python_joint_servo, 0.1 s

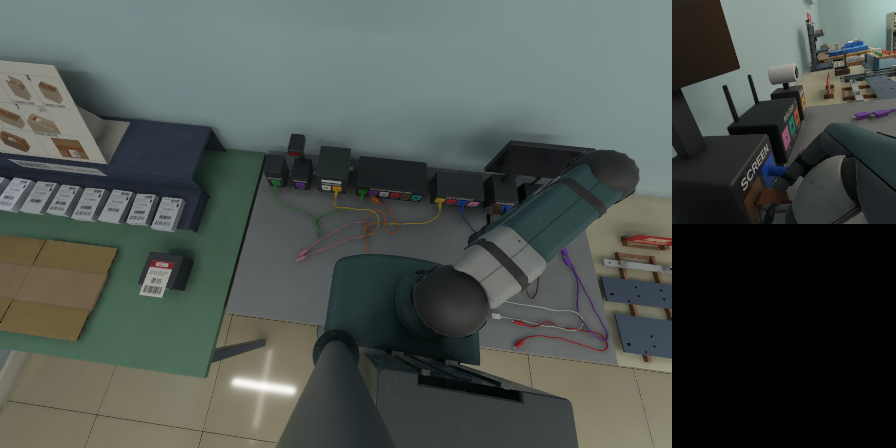R joints 45 75 114 -71 65, 457 -343 46, 80 -3 -59, -2 -100 1, 6, tips 15 32 124, 15 61 125, 6 45 62. Torso joints 778. Base. Head 9 69. Camera -5 181 903, 36 5 -93, 15 -99 0
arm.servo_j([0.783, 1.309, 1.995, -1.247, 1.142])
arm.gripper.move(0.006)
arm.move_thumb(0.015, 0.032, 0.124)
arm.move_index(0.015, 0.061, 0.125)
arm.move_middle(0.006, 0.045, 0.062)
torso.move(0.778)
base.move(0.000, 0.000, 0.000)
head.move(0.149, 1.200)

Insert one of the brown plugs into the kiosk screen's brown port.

arm.servo_j([0.778, 1.309, 1.989, -1.240, 1.140])
arm.gripper.move(0.000)
arm.move_thumb(0.018, 0.050, 0.118)
arm.move_index(0.018, 0.042, 0.118)
